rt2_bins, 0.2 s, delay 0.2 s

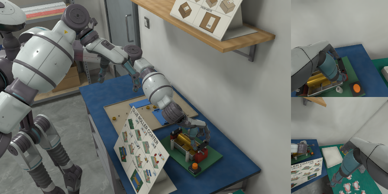R 637 -106 645, 0 0 -100, 100 0 0, 119, tips 21 -14 152, 30 130 154, 6 130 155. L 892 219 130, 29 -18 -94, -51 -86 1, 48, tips 22 -12 154, 21 -104 155, 9 -56 79. Base. Camera 1058 -808 1118, -34 76 -56, 92 38 -6

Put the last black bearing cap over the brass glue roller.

0 128 128 128 128 128 128 0 128 128 128 128 128 128 128 128 128 128 128 124 127 124 128 185 128 128 128 128 128 128 128 128 128 128 128 128
